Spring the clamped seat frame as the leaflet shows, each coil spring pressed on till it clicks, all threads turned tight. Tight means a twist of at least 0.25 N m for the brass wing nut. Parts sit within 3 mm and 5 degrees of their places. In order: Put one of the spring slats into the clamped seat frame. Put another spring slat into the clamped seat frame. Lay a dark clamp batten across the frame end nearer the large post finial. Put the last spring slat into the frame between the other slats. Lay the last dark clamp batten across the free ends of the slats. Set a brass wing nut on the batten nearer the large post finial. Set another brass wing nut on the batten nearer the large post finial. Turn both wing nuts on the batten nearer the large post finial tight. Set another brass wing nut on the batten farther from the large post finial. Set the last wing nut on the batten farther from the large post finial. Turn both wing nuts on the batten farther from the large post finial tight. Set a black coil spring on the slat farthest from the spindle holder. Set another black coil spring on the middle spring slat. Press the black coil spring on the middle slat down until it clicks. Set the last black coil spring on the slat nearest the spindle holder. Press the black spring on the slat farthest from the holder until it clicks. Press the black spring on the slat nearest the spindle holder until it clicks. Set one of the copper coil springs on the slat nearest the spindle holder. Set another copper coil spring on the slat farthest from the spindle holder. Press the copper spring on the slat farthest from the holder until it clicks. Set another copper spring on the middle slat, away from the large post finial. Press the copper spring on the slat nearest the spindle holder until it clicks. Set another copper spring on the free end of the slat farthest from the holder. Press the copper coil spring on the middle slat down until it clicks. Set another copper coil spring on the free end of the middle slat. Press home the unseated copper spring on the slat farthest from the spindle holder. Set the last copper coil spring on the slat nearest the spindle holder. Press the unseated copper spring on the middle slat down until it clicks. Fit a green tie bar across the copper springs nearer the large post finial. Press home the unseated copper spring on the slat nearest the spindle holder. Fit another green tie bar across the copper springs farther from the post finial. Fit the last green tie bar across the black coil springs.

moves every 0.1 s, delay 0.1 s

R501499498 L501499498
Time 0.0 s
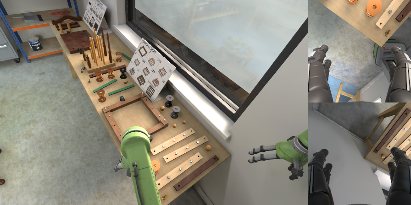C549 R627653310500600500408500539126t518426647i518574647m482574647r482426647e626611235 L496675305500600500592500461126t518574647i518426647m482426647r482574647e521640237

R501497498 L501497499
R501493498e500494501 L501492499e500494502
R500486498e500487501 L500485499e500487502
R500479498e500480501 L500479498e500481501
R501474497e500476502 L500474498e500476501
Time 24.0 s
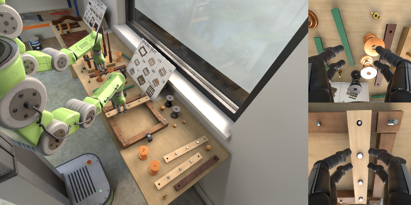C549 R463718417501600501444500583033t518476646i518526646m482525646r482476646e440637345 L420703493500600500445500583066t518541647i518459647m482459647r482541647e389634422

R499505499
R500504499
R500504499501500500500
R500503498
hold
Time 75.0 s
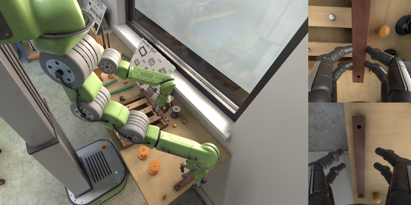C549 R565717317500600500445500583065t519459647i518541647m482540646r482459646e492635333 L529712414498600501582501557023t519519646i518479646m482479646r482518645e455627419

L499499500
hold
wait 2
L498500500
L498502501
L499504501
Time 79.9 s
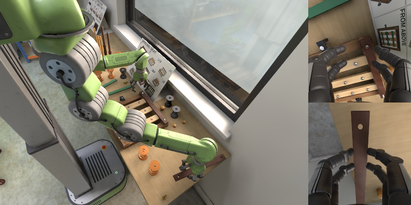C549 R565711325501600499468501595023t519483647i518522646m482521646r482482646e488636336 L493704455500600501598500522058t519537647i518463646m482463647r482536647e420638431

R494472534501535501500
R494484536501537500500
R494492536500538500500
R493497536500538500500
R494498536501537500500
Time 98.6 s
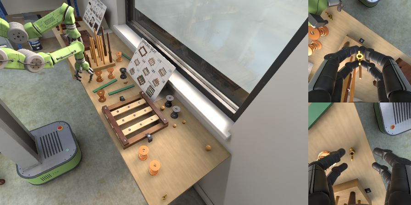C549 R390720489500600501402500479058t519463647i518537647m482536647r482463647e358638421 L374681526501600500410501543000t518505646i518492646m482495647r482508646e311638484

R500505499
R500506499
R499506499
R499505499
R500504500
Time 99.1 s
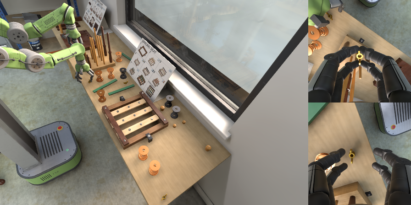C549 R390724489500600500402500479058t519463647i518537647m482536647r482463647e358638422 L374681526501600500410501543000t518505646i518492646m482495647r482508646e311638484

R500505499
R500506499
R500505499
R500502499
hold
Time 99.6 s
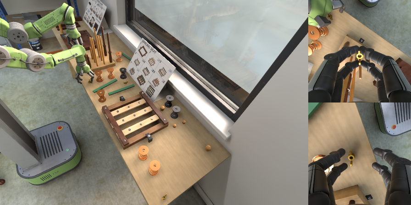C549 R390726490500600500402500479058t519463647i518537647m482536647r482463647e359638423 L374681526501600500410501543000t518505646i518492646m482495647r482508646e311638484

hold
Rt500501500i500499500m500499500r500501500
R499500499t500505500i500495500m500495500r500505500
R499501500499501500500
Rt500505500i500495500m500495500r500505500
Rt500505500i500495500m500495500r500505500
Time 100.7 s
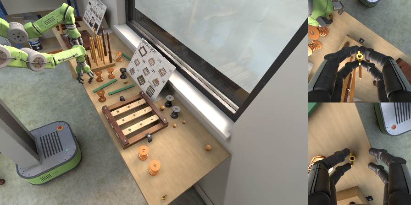C549 R390727490500600500402500480036t519474647i518526647m482526647r482473647e359638424 L374681526501600500410501543000t518505646i518492646m482495647r482508646e311638484

Rt500505500i500494500m500495500r500505500
Rt500505500i500494500m500495500r500505500
Rt500505500i500494500m500495500r500505500
Rt500505500i500494500m500495500r500505500
Rt500505500i500494500m500495500r500505500
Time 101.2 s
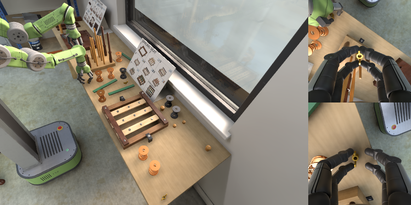C549 R390727490500600500402500480018t519482647i518517647m482518647r482481647e359638424 L374681526501600500410501543000t518505646i518492646m482495647r482508646e311638484

Rt500505500i500494500m500495500r500505500
Rt500505500i500494500m500495500r500505500
Rt500505500i500494500m500495500r500505500
Rt500505500i500494500m500494500r500505500
Rt500505500i500495500m500494500r500506500 Lt500475483i500536474
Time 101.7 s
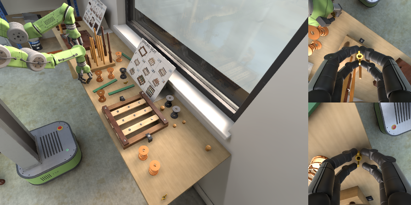C549 R390727490500600500402500480003t519489647i518509647m482512647r482487647e359638424 L374681526501600500410501543000t518505646i518492646m482495647r482508646e311638484

Rt500500499i500499499m500494500r500506500
Rt500502499i500496498m500497499r500501499
Rt500512494i500482491m500485492r500515492
Rt500523488i500469481m500471482r500529482
Rt500529483i500461472m500464474r500538474
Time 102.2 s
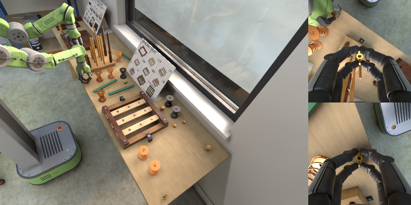C549 R390727490500600500402500480000t519492647i518507647m482507646r482492646e359638424 L374681526501600500410501543000t518505645i518492646m482495647r482508646e311638484

Rr500537475
Rt500527483i500461472r500536475
Rr500535476
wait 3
R499495499
R500488498
R503476497500502499500
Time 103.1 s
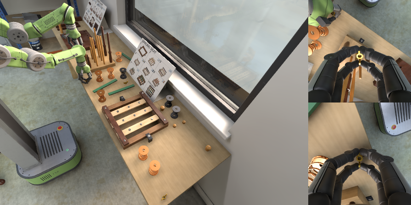C549 R390726490500600500402500480000t519493646i518506647m482506646r482493646e359638423 L374681526501600500410501543000t518505645i518492646m482495647r482508646e311638484

R508467494500505500500
R517459490500511500500
R526457485500517500500
R537463480500523500500
R544473475499527500500
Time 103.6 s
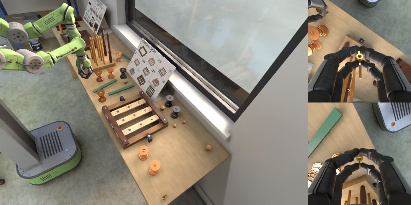C549 R398707485501600501400501498000t519493646i518506647m482506646r482493646e360636417 L374681526501600500410501543000t518505645i518492646m482495647r482508646e311638484

R548484473499530500500
R548492474499531500500
R542497477500527500500
R533499481500521500500
R521500487500514500500
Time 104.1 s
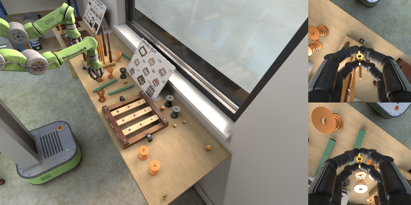C549 R419702473500600500410500543000t519493646i518506647m482506646r482493646e367634415 L374681526501600500410501543000t518505645i518492646m482495647r482508646e311638484

R513499492499509499500
R506499495499504499500
hold
hold
R499499500
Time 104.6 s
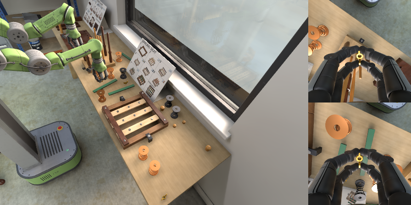C549 R426702469500600500417500556000t519493646i518506647m482506646r482493646e371634415 L374681526501600500410501543000t518505645i518492646m482495647r482508646e311638484

hold
hold
B501498500
B503493500
B507485500
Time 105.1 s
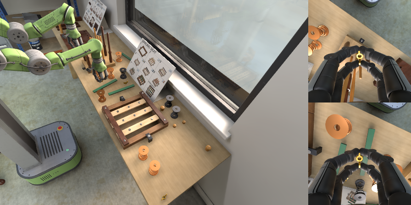C549 R426702469500600499417501556000t519493646i518506647m482506646r482493646e371634415 L374681525501600500410501543000t518505645i518492646m482495647r482508646e311638484

B510477501
B514469501
B517462501
B521455500
B523450501
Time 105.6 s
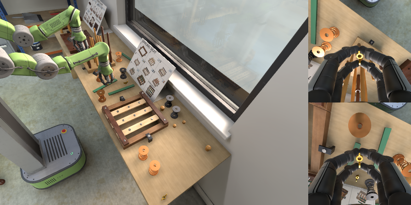C549 R439702460500600499417501555000t519493646i518506647m482506646r482493646e383634407 L387681517501600500410501543000t518505645i518492646m482495647r482508646e323638477

B526444501
B528440501
B529437501
B530434501
B530433501
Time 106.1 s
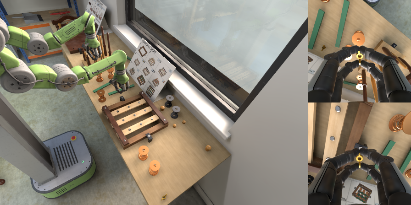C549 R467702444500600499416501555000t519493646i518506647m482506646r482493646e410634391 L415681500501600500409501542000t518505645i518492646m482495647r482508646e350638460

B531432501
B531432502
B531433502
B529437501
B527440501
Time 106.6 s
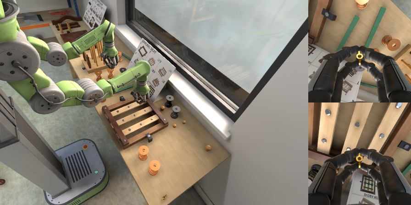C549 R500702424500600500416500555000t519493646i518506647m482506646r482493646e442634371 L447681480501600500409501542000t518505645i518492646m482495647r482508646e381638440

B525445501
B523450501
Lt500475485m500537475 B520456500
B517463501
B514470501
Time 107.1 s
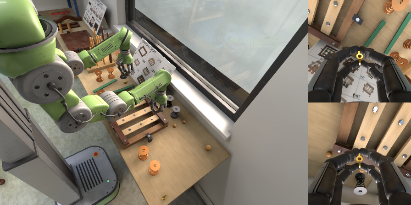C549 R524702408500600500416500554000t519493646i518506647m482506646r482493646e467634355 L471681464501600500409501542000t519505646i518492646m482495647r482508646e407638423

B511477501
B507485500
hold
hold
hold
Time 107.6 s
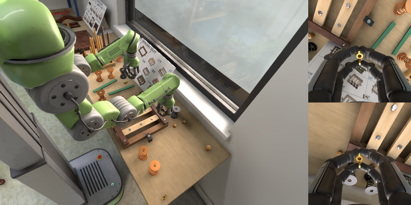C549 R532702404500600500416500554000t519493646i518506647m482506646r482493646e477634349 L479681460501600500409501541000t519505646i518492646m482495647r482508646e417638418

hold
hold
hold
hold
hold
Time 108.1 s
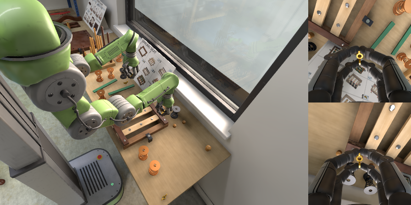C549 R532702404500600499416500554000t519493646i518506647m482506646r482493646e477634349 L479681460501600500409501541000t519505646i518492646m482495647r482508646e417638418

L499499499
hold
hold
R502503498 L504504499
R506507495 L510510498500500501500
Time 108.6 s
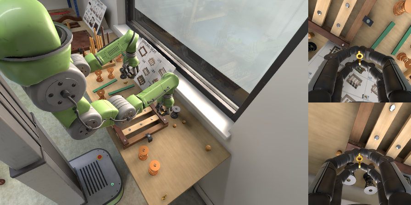C549 R532702404500600499416501554000t519493646i518506647m482506646r482493646e477634349 L479681460501600500409501542000t519505646i518492646m482495647r482508646e417638418

R510513493 L520520497
R511517492 L528529497
R507515495 L534538497
R503510497501500500500 L534543496
R500505498 L526541496
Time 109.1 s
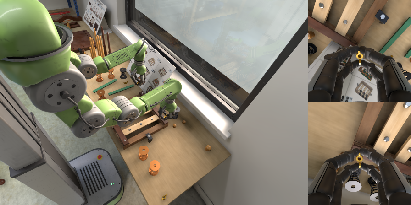C549 R536709402500600499416500554000t519493646i518506647m482506646r482493646e480635350 L492695459499600500409499542000t519505646i518492646m482495647r482508646e424639420

L517535497
L508524498
L502514499
L499506499
hold
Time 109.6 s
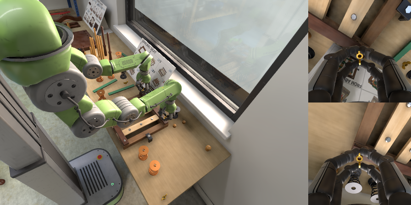C549 R536710402500600500416500554000t519493646i518506647m482506646r482493646e480635349 L499709458499600500409500541000t519505646i518492646m482495647r482508646e431639421

L499500500
hold
L499500500
R500502500499500501500 L499502500499500500500
R500504500498500501500 L499505500498500500500
R500504500498500501500 L499505500
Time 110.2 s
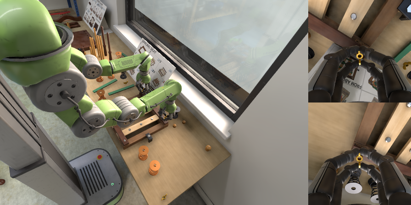C549 R536710402500600500416500554000t519493646i518506647m482506646r482493646e480635350 L499710458500600499409500541000t519505646i518492646m482495647r482508646e431640422

R499503499 L500503500
R498502498 L499501499
L498500497
L499500497
R501500499 L501500499
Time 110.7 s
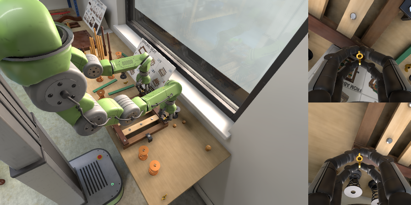C549 R536712401498600498416500554000t519493646i518507647m482506646r482493646e481634351 L498712458500600498409501541000t519505646i518492646m482495647r482508646e431640422

R502500500 L501501500
R501500501 L500501501
R499500501 L499500501
R498501501 L498500501
R499501500 L499500500
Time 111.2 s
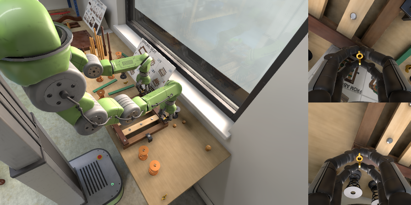C549 R536713402498600498416500554000t519493646i518507647m482506646r482493646e481634351 L499713458500600498409501541000t519506646i518492646m482495647r482508646e431639422

R500500499500503500500 L499501499500503500500
R500499499500516500500 L500500500500516500500
R500499499500530499500 L499499500500530500500
R500499500500537499500 L499499500500538500500
R500499500500536500500 L499499500500537500500
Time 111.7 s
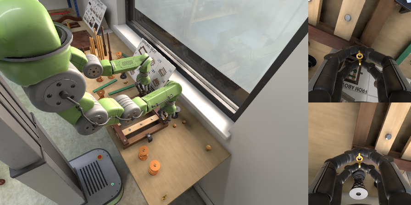C549 R536713402498600498429500571000t519493646i518506647m482506646r482493646e482635351 L499713458500600499420501560000t519506646i518492646m482495647r482508646e431639422

R500499500500523500500 L499499500500524501500
hold
R500499500500502499500
L499499500499500500500
hold
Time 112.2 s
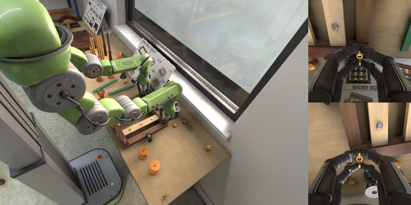C549 R536713402498600499458500591000t519493646i518506647m482506646r482493646e482635351 L499713458499600499445500584000t519506646i518492646m482495647r482508646e431639422

hold
R500500500t500520489i500469481m500472483r500528484 L499500500t500480489i500529482m500529483r500471483
Rt500507497i500488495m500489495r500510496 L499501500t500493496i500511495m500511495r500489495
Rt500499500i500501500m500501500r500499500 L499500500t500501500i500499500m500499500r500501500
R500499499501499499500t500499500i500501500m500501500 L499500500501500500500t500501500i500499500
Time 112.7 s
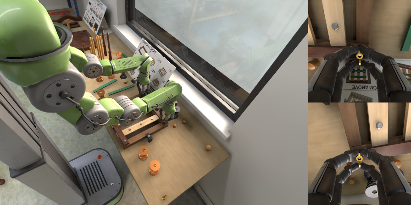C549 R536713402498600499458500591000t519492647i518507647m482507646r482491647e482635351 L498713458500600499445501584000t519507646i518491646m482493647r482509647e431639422

R499499498504499493500t500499500i500502500m500501500r500499500 L499499499505500495500t500502500i500499500m500499500r500501500
R499499497508499486500t500498499m500501499r500499499 L499499496509500489500t500502500i500499500m500499500r500502500
R497499495509500482500t500494499i500506499m500505499r500495499 L498497494511500485500t500506500i500495500m500494500r500505500
R496498494509500482500t500489500i500513499m500513500r500489500 L497496494511500484500t500512500i500489499m500487499r500512499
R496498494509500482500t500485501i500520498m500520500r500484501 L497497494511500484500t500517500i500484500m500483499r500518499
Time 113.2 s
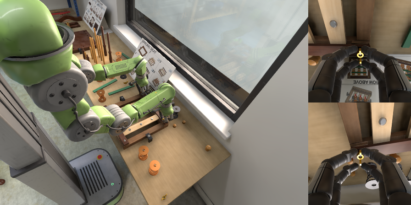C549 R536713401517598508458500591009t519487646i518512647m482512646r482488646e472641343 L499712457515598510445500584009t519512646i518487647m482489647r482513647e422644416

R498498495509500483500t500486500i500517499m500517500r500485501 L499498495511500484500t500515500i500485500m500484500r500515500
R499499496509500483500t500491500i500509500m500510500 L500499495511500485500i500491500r500509500
R499499497508499484500m500503500 L499499496510500486500i500496500
R498499497505499490500 L499499496506500491500m500498500
R500499498502500496500r500499500 L500498498
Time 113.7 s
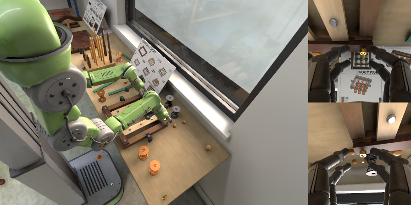C549 R536711399544587521457500590042t519471646i518530646m482529646r482472647e458648330 L499711455539588527445499584041t519529646i518472646m482472647r482529646e405651407

R508499504 L507498506501500499500
R516500508 L513500512
R522499505 L520500510
R522500497 L522500502
R517499486 L519499490
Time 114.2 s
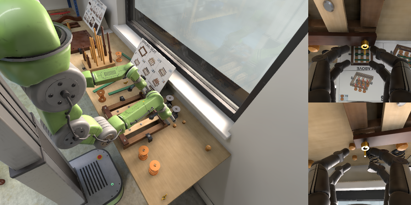C549 R545711401545587521458500591042t519471646i518530646m482529646r482471647e462648333 L507711458541587527445499583041t519529646i518472646m482471647r482529646e411650409

R509499478 L513498481
R497499475i500497500 L502498476
R488499478i500494500 L493498476
R479501487i500493499 L482500482t500495499
R473502496i500493499 L475501490t501494499
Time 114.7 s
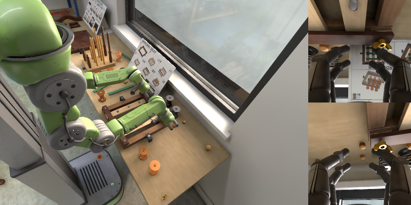C549 R545711392546586522458499591045t519471646i518533647m482529646r482471647e458648329 L509710450541587528445499584045t518533647i518472646m482471647r482529646e410650407

R474503507i500494499 L473502503
R480504516 L479501515
R497500524i500502501 L492501523t500502501
R509500524i500505501 L503502525t500504501
R519500517i500506501 L515501520t500505502
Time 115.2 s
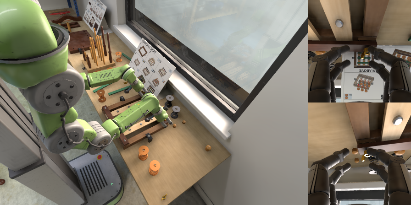C549 R538711399545587521458500591034t519471646i518522645m482529646r482471647e458648330 L500711456541587527445500584036t519524645i518472646m482471647r482529646e405651407

R524500507i500508502 L522500511t500506502
R523500493i500506501 L524499497t500505501
R516500482i500503501 L520499486t499503500
R504499476 L509499477
R493499475i500496500 L498498474t499497500
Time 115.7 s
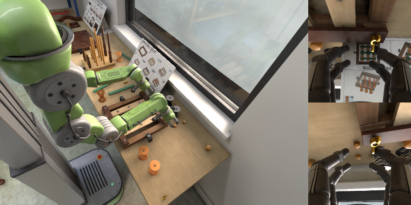C549 R547712397545587522457500590047t519471646i518535647m482529646r482471647e462648332 L510712456541587528445499583046t519534647i518472646m482471647r482529646e413649409

R483500481i500493499 L486498478
R475502490i500492499 L478500485t501493499
R472503501i500493499 L473502496t501493498
R475504511 L474502508t501497499
R488502521 L484501519t501501500
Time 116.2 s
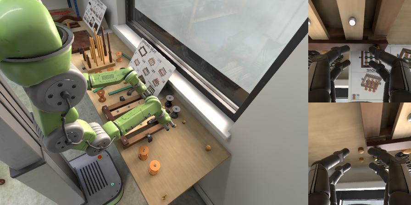C549 R539712392545586521458499591037t519471646i518525646m482529646r482471647e455649326 L502711449541587528445499584038t518525646i518472646m482471647r482529646e405651406

R502500526i500503500 L497501525t501503501
R514500521i500505501 L509502523t501505501
R521500512i500507501 L518501516t500506501
R524499499i500508502 L523500504t500506501
R521499487i500504501 L523499492t500505501
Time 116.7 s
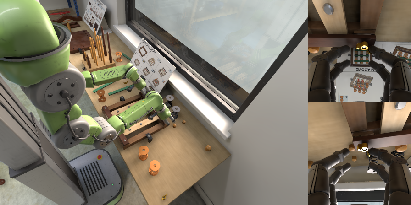C549 R543712401545587521457500590041t519471646i518529646m482529646r482471647e460648332 L504712459541587527445500583041t519528646i518472646m482471647r482529646e408650408

R511499478 L515498482
R500499475i500497500 L505498476t499499500
R487500478i500494499 L492499476t499496500
R479500484i500493499 L482499480t499494499
R472502495i500493499 L474501489t501493499
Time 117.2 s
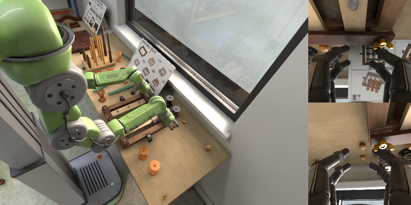C549 R544711392546586522458499591045t519471646i518532647m482529646r482471647e457649327 L508711450542587528446499584045t517533647i518472646m482471647r482529646e409650407

R472503505i500494499 L472503500t501494499
R479505515 L478502514t501498500
R495501524 L489501523t501501501
R509500524i500504501 L503501525t501504501
R518500518i500506501 L514502521t501506501
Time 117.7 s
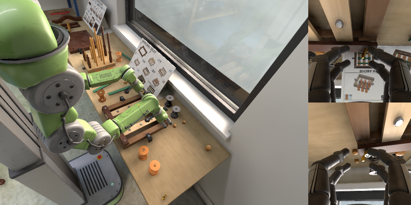C549 R538712399545587521458500591035t519471646i518522645m482529646r482471647e458649330 L500712455541587527445500584036t519523646i518472646m482471647r482529646e405651407

R523500506i500508502 L521500511t500507501
R523500494 L523499499t499506501
R516499482i500502501 L519498487
R506499476 L511498478
R494499475i500496500 L499499475t499497500
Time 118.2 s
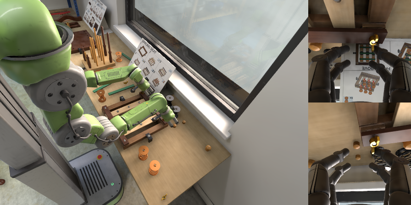C549 R547712397545587522457500591047t519471646i518535648m482529646r482471647e462648333 L509712456541587528445499583047t519534647i518472646m482471647r482529646e412649409

R483500480i500494499 L488499477t500495499
R475502490i500492499 L478500485t501493499
R471503499i500493499 L472502494t501493499
R476504510i500495499 L474503507t502495499
R485503520 L483502518t501500500
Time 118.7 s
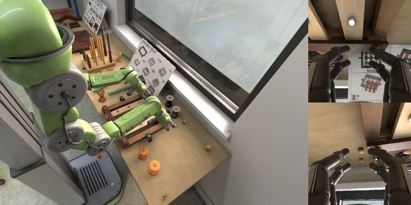C549 R539712392545587521458499591037t519471646i518525646m482529646r482471647e455649326 L503712449541587528445499584038t518526646i518472646m482471647r482529646e405651406

R502499525i500502500 L496501524
R513500522i500505501 L507502524t500505501
R521500512i500507501 L518501516t500506501
R524499503i500508502 L522499507t500507502
R515497496 L516495499t500505501
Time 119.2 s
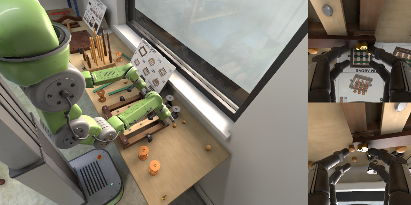C549 R542712401545587521457500591041t519471646i518529646m482529646r482471647e460648332 L504713458541587527445500583040t519528646i518472646m482471647r482529646e408650408

R504493494 L505492495t499502501
R497488495 L499487495
R497483497i500495499 L498484496t499497500
R498488498i500493499 L499488498t500495499
L499495499
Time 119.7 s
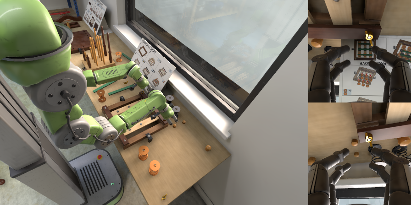C549 R545707400545586522458500591044t519471646i518532647m482529646r482471647e461648332 L507707457541587528445499584044t518532648i518472646m482471647r482529646e411649409

Ri500498500
hold
hold
R499499499
L498499499
